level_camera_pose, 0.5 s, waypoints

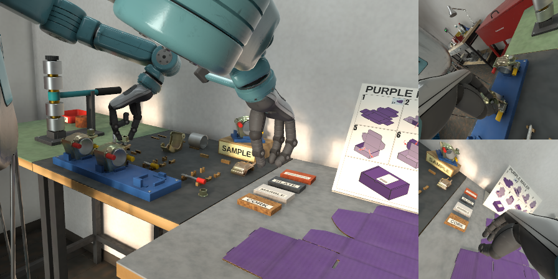R 117 189 605, 0 100 0, 82 0 58, 17, tips 15 31 124, 21 62 126, 4 63 125. L -209 234 889, 0 100 0, 93 0 37, 5, tips 16 -32 124, 16 -59 126, 7 -44 63. Base. Camera 335, 1 25 97, 100 -6 0
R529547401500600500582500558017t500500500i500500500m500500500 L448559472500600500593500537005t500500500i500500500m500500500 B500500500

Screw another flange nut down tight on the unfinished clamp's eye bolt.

Rm500501500 L448558472500600500564499577011t500505500i500494500
